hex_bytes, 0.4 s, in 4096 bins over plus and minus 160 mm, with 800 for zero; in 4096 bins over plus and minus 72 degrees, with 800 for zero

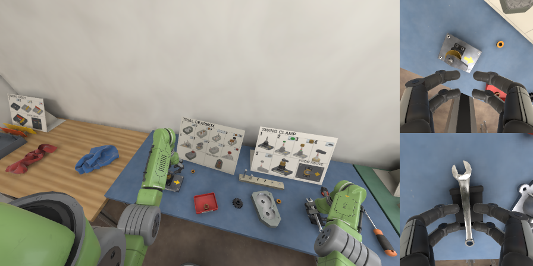R 596 810 259, 0 100 0, 97 0 -24, 22, tips 18 -19 130, 18 19 131, -18 19 131, -18 -19 131. L -150 670 430, 0 100 0, 98 0 21, 20, tips 18 18 130, 18 -18 131, -18 -18 130, -18 18 130. Base. Camera 829, 0 67 74, 100 0 0

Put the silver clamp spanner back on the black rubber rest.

8008075C4800800800D49800800800800800800800800800800800800800800800800800800D6B800800800800800800800800800800800800800800800
